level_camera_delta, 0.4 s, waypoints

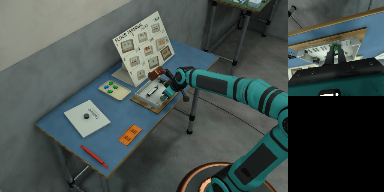R 108 969 1022, -39 88 29, -60 0 -80, 12. Camera 1010, 0 69 73, 100 0 0

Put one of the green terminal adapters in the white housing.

R500503500500500500495
